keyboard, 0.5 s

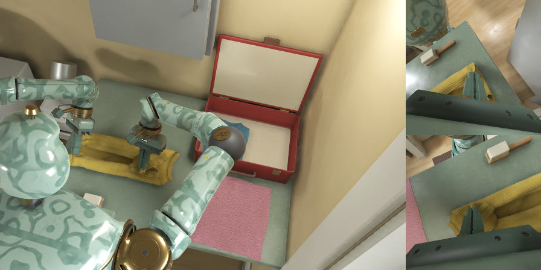R -107 1046 613, -16 91 -39, -92 0 38, 2. L -336 1077 675, -17 77 -62, -57 44 69, 2. Base. Camera 1114, 7 81 58, 100 -8 0

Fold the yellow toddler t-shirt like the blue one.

R> d7 f16 w27 x2 L> d2 f5 w10
